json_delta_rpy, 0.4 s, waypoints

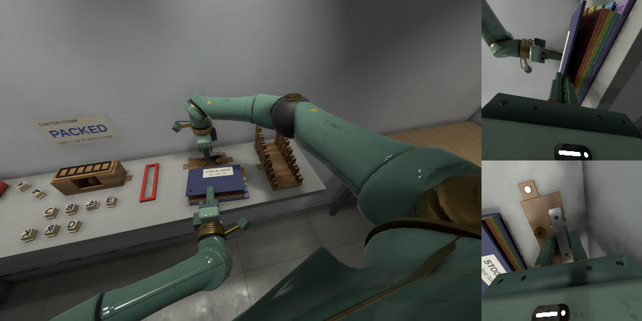R 635 -216 26, 10 -3 -99, 93 -34 10, 30. L 447 -141 55, 90 -42 -9, -9 4 -100, 3. Base. Head -33 46. Camera 134 -45 514, 58 -38 -72, -55 -83 0

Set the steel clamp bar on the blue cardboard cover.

{"right": {"position": {"x": 0.3, "y": -0.2, "z": -1.8}, "rotation": {"roll": 0.0, "pitch": -0.1, "yaw": 0.0}}, "left": {"position": {"x": 0.3, "y": 0.2, "z": -9.9}, "rotation": {"roll": -0.1, "pitch": 0.0, "yaw": 0.0}, "grip": 0.00}, "base": {"forward": 0.0, "left": 0.1, "turn_left": 0.0}}
